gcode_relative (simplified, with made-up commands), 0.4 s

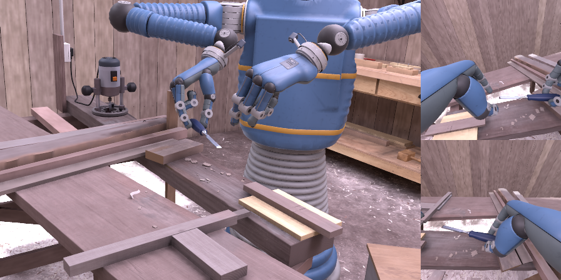R 599 -302 128, 38 21 -90, 50 -86 1, 11, tips 26 48 198, 29 99 200, 11 72 101, -19 69 90. L 755 -130 194, -6 -40 -91, -80 56 -19, 25, tips 26 -39 198, 28 -111 200, 11 -70 119, -18 -65 107. Camera 1968 -20 510, -94 -16 -30, -18 98 5

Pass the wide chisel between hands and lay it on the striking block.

T1 G91 G1 X-27.2 Y-10.2 Z-0.9 A0.2 B-0.1 C-15.9 S0.0
T2 G91 G1 X24.5 Y35.0 Z4.6 A-0.7 B-3.1 C2.7 S25.0
